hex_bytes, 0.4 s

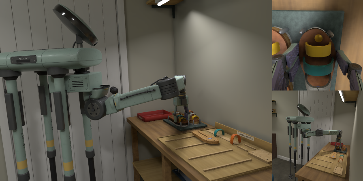R 263 403 1405, 0 100 0, -95 0 -31, 69. Base. Camera 1259, -1 15 99, 100 6 0

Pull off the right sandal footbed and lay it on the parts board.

7FE82F7C59F47F480295D800800800
